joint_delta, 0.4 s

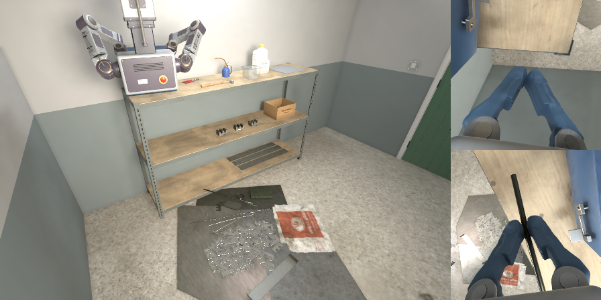R joints 148 35 39 119 32 -37 -91, 352 -131 1376, 1 37 -93, 100 -2 0, 4. L joints 152 14 37 114 32 -42 -84, 353 116 1376, 0 -9 -100, -100 0 0, 0. Torso joints 816. Base. Camera -1420 78 1770, 79 -31 -53, -37 -93 -1

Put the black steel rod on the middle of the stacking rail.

R500501500501500500500496 L500500500501500500500501 B429474514
